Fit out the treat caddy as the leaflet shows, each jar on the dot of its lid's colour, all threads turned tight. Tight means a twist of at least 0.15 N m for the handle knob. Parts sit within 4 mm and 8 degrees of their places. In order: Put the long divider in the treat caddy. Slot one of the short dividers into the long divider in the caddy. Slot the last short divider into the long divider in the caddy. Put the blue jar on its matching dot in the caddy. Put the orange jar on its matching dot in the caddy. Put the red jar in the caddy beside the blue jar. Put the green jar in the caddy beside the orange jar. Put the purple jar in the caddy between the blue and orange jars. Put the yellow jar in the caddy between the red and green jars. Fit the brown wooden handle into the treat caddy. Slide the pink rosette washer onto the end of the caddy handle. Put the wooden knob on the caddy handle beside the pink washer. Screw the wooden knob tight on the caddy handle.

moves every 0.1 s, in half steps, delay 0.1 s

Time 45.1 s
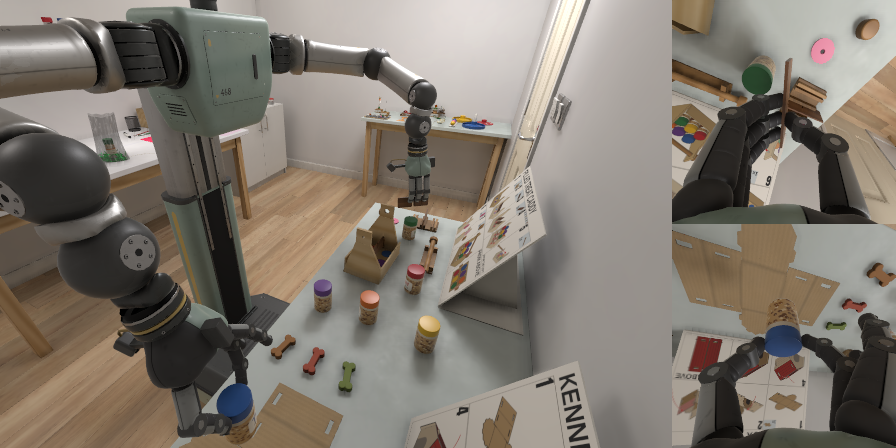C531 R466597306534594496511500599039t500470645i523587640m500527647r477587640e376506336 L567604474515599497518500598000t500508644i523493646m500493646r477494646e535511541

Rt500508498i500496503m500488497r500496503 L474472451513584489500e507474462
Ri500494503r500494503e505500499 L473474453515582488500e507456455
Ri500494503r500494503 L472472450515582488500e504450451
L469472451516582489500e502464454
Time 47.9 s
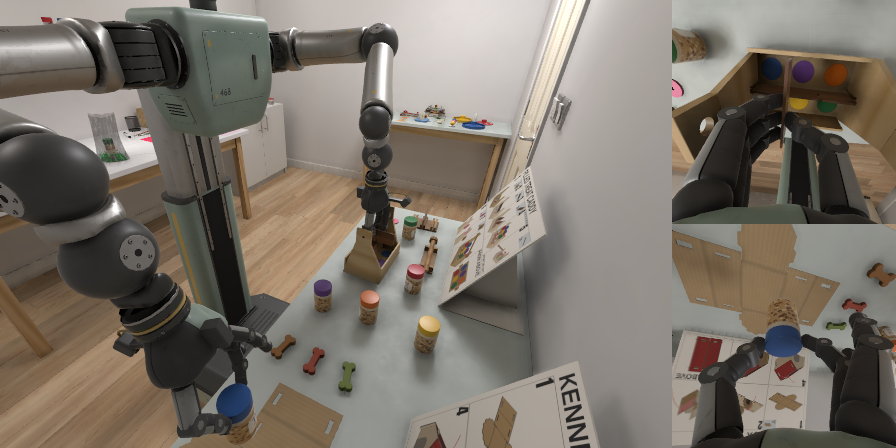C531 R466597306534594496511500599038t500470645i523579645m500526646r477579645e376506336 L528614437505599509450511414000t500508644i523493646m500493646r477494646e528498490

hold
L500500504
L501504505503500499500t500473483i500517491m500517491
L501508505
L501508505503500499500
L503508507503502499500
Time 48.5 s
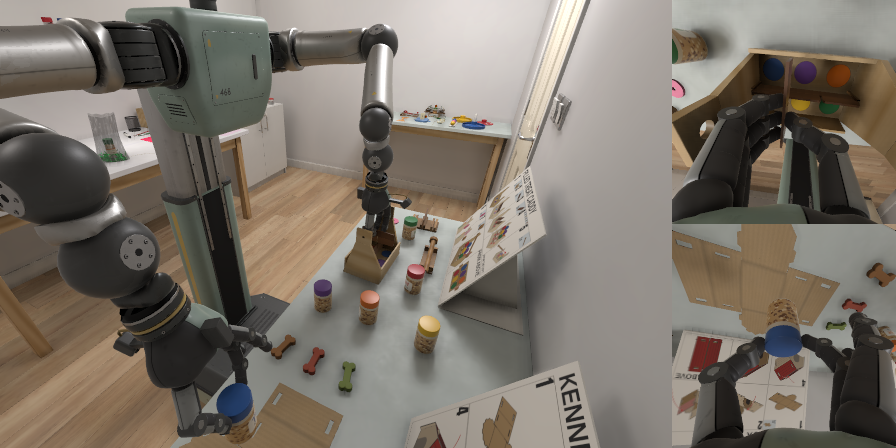C531 R466597306534594496511500599038t500470645i523579645m500526646r477579645e376506336 L529615438505599511450512414000t500508644i523493646m500493646r477493646e528499490

L501508505
L500506504
L500504504
L499506502
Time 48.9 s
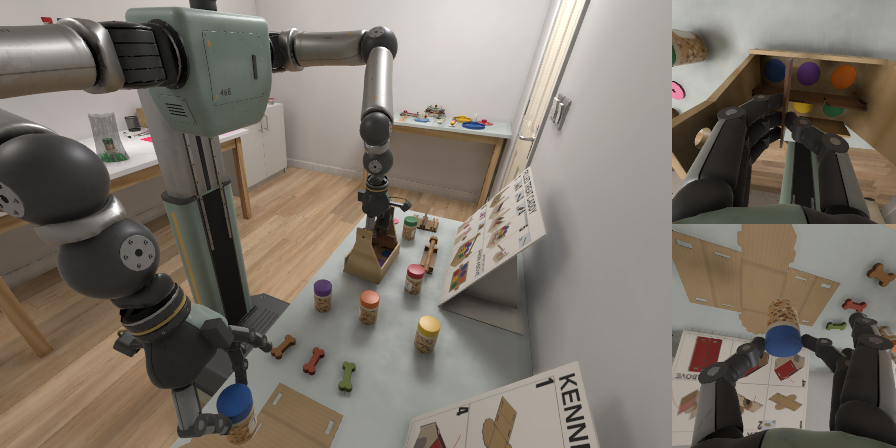C531 R466597306534594496511500599038t500470645i523579645m500526646r477579645e376506336 L529617438506599512449513415000t500508644i523493646m500493646r477493646e528500489

L499508502
L499510502
L498510503
L498510503
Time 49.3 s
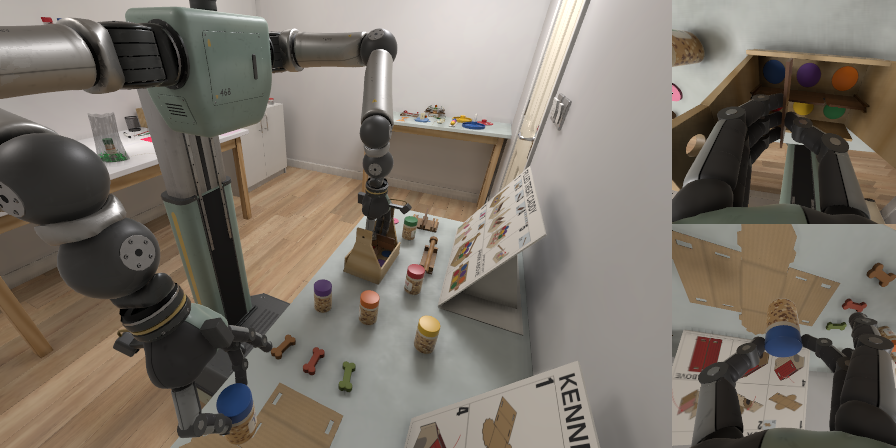C531 R466597306534594496511500599038t500470645i523579645m500526646r477579645e376506336 L529619438506599512449513415000t500508644i523493646m500493646r477493646e528501488

L500510504
L500510504
L501510503
L499510502
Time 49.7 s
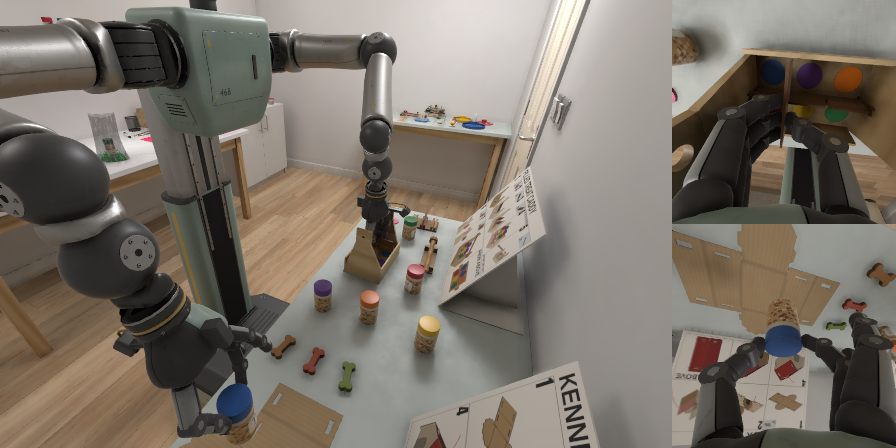C531 R466597306534594496511500599038t500470645i523579645m500526646r477579645e376506336 L529622438506599512449513415000t500508644i523493646m500493646r477493646e528504488

L499508502
L499510502
L498510503
L498510503500500500500
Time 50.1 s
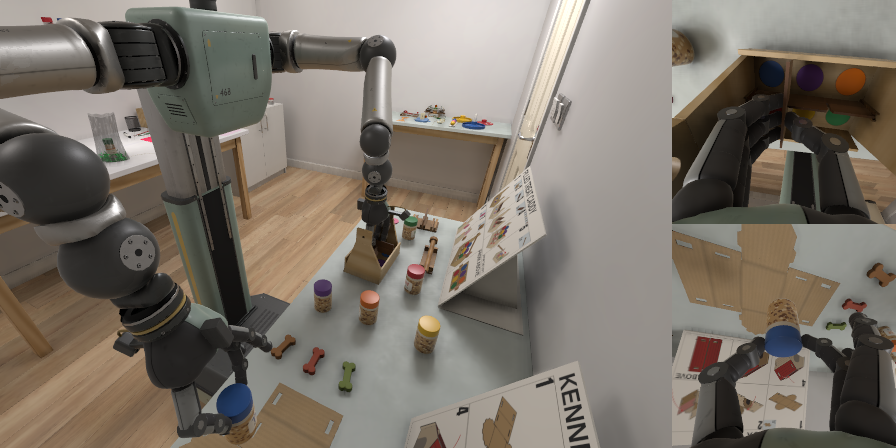C531 R466597306534594496511500599038t500470645i523579645m500526646r477579645e376506336 L529625438506599512449513415000t500508644i523493646m500493646r477493646e527505487

L499510502
L499510502
L499508502
L498510503
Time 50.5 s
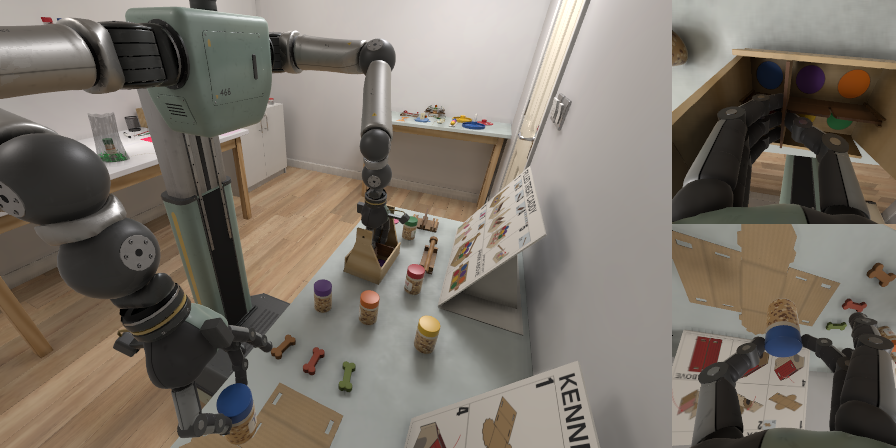C531 R466597306534594496511500599038t500470645i523579645m500526646r477579645e376506336 L529627438506599512449513415000t500508644i523493646m500493646r477493646e527507486

L498510503
L499508502
hold
L499498502
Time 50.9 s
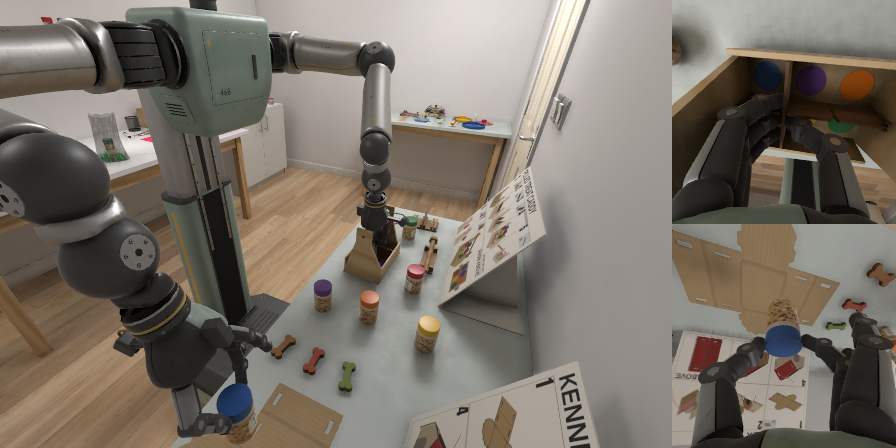C531 R466597306534594496511500599038t500470645i523579645m500526646r477579645e376506336 L529629438506599512449513415000t500508644i523493646m500493646r477493646e527508486

hold
hold
hold
hold
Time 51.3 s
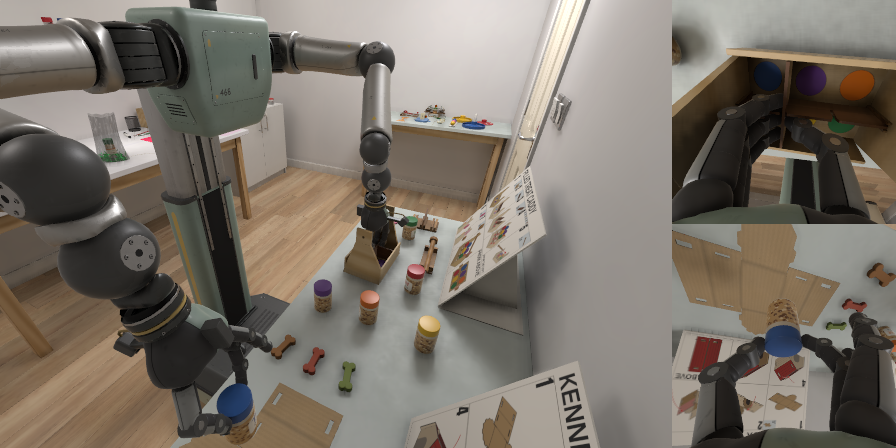C531 R466597306534594496511500599038t500470645i523579645m500526646r477579645e376506336 L529629438506599512449513415000t500508644i523493646m500493646r477493646e527508486

hold
L501498503t500484492i500509496m500510496r500510496
Lt500498500i500501500m500501500r500501500
L501496503t500501500i500499500m500499500r500499500
hold
L498494503t500500499i500500499m500500499r500499499
L498488503t500500499i500499499m500499499
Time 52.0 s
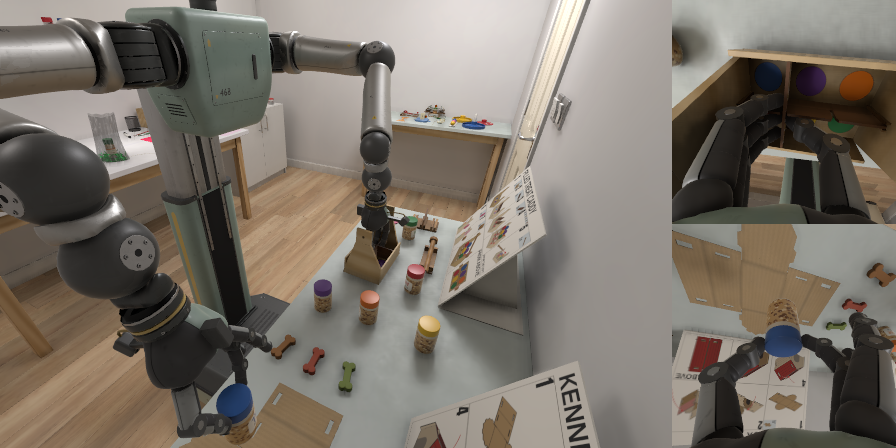C531 R466597306534594496511500599038t500470645i523579645m500526646r477579645e376506336 L529628438506599512449513415001t500510645i523491646m500492647r477492647e527508486

L499464502t500504499i500496499m500496499r500496499
L499442502500498500500t500509500i500491500m500490500r500491500
L500436496497494501500t500510500
L505444489492486502500t500507500i500494501
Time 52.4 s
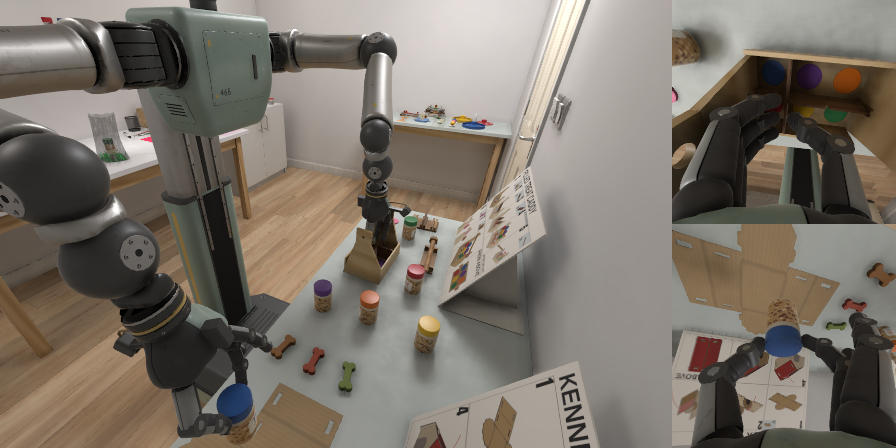C531 R466597306534594496511500599038t500470645i523579645m500526646r477579645e376506336 L529619438506599512450513414011t500515644i523486646m500486646r477486646e528503488

L519456472479470504500t500503500m500498500
L535468458467452503500
L549482455456438506500
L557492457451432507500
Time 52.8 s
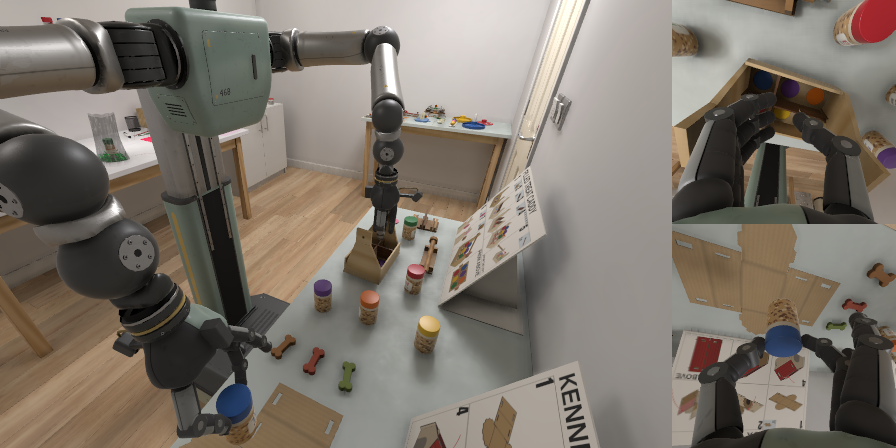C531 R466597306534594496511500599038t500470645i523579645m500526646r477579645e376506336 L535611430502600494475495403020t500519644i523482646m500482646r477482646e531499496

L560500464452430506500
L559504468452430506500
L556504473453428504500
L554506477455426501500
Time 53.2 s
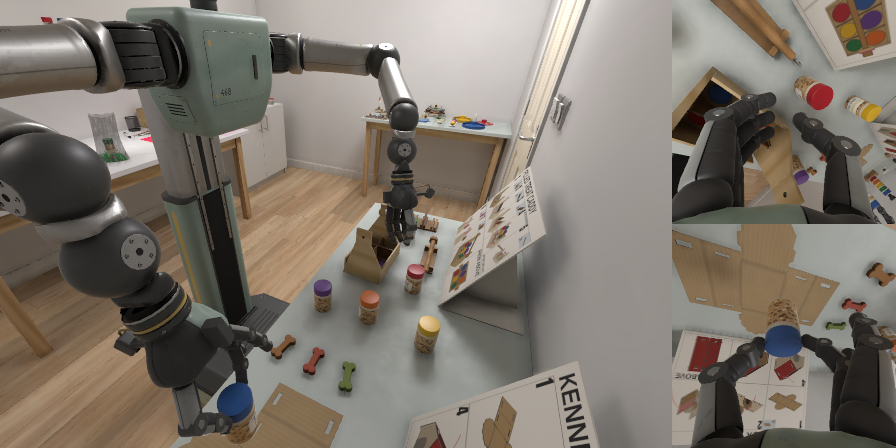C531 R466597306534594496511500599038t500470645i523579645m500526646r477579645e376506336 L549611421509592462528461412020t500519644i523482646m500482646r477482646e535509514

L549506478458426500500e496552533
L548506480461422502500e492554516
L545506483464420501500e489558498
L542508486468420502500
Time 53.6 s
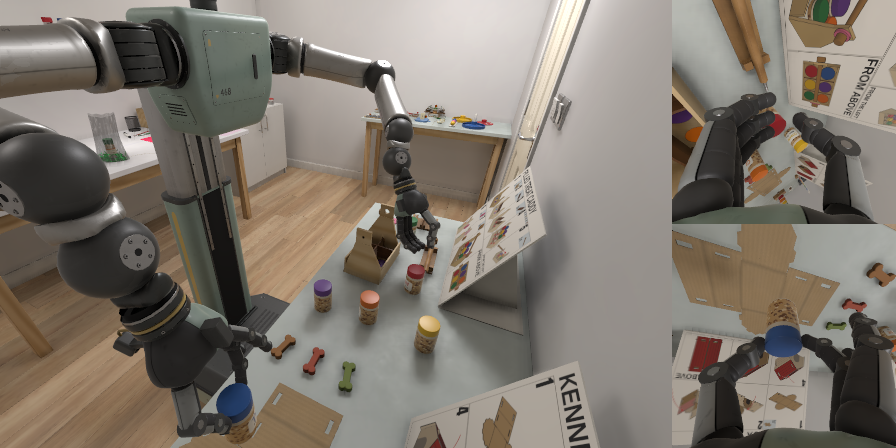C531 R466597306534594496511500599038t500470645i523579645m500526646r477579645e376506336 L561611415535579449569442457020t500519644i523482646m500482646r477482646e535521522

L538506488470420503500
L533506492473420507500
L529506499474418508500
L525502506474418508500
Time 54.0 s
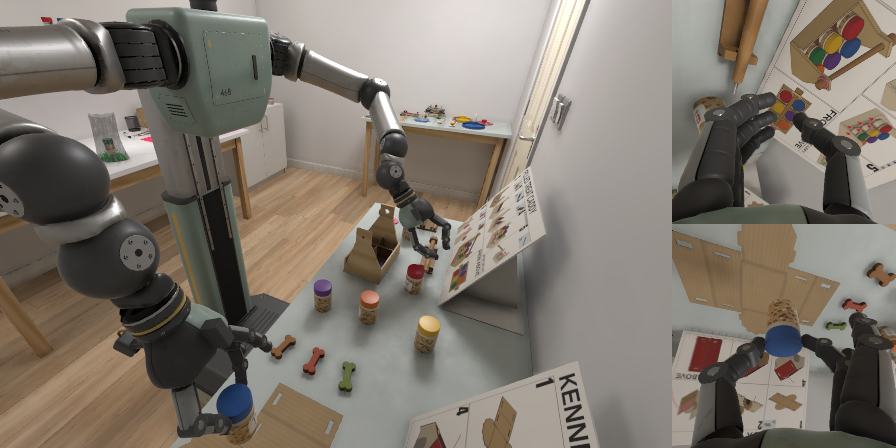C531 R466597306534594496511500599038t500470645i523579645m500526646r477579645e376507336 L570613413559571462580442517020t500519644i523482646m500482646r477482646e531533517

L518500520474420508500
L512496533473420509500
L508494547472420511500
L507492558473420514500
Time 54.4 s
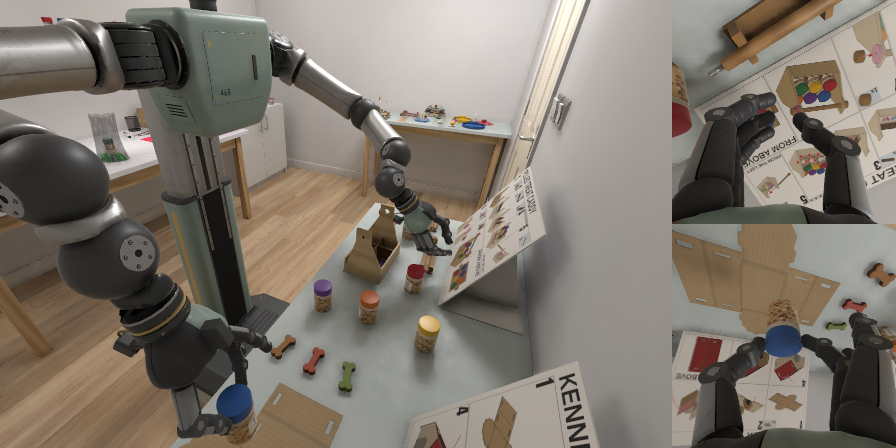C531 R466597306534594496511500599038t500470645i523579645m500526646r477579645e376507336 L575613419569572489556457571020t500519644i523482646m500482646r477482646e524547509

L507490565471422517500
L507490572469424521500
L509492581469424523500
L511494589468426525500
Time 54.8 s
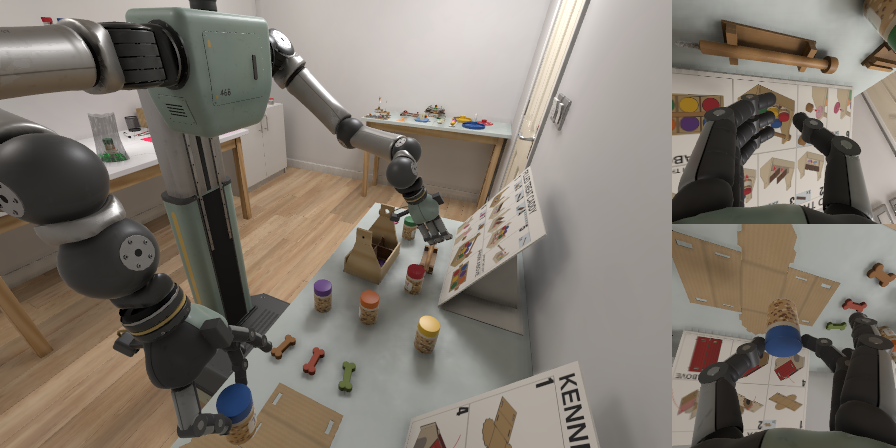C531 R466597306534594496511500599038t500470645i523579645m500526646r477579645e376507336 L576612436554583511502485599020t500519644i523482646m500482646r477482646e509566507

L513496594465426526500
L515500603465426526500
L513506609467426524500
L512512615465424523500
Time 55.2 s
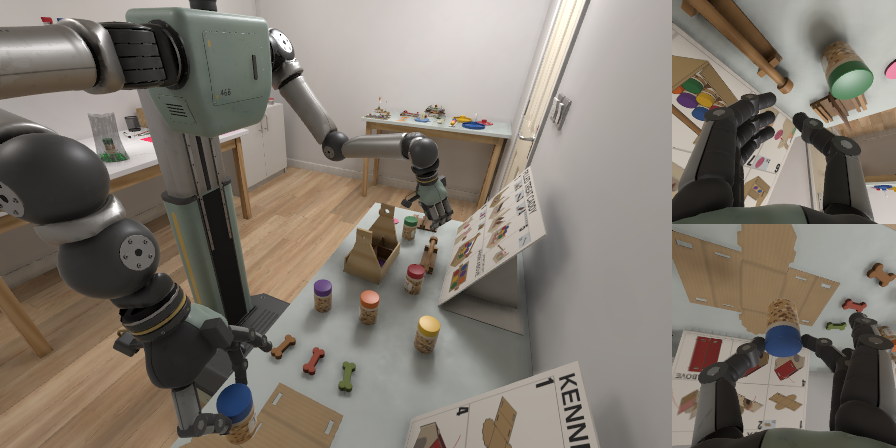C531 R466597306534594496511500599038t500470645i523579645m500526646r477579645e376507336 L579613459528595511449505586020t500519644i523482646m500482646r477482646e498575506

L511520612467426520500
L511526608470428519500
L510524583477444514500
L506518555486464508500
